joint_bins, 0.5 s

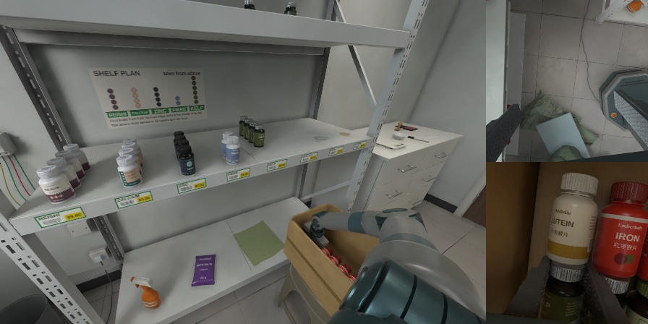R joints 4 70 -41 66 84 -42 -89, 383 -740 230, 13 -4 -99, -96 25 -14, 45. L joints -19 146 19 48 138 -115 -11, 503 549 1105, 0 0 -100, 0 -100 0, 128. Torso joints 603. Base. Head -40 28. Camera 123 -60 1107, 68 -57 -46, -64 -77 0

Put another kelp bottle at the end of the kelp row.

128 128 128 128 129 127 127 63 128 128 128 128 128 128 128 255 128 128 128 128 128 128
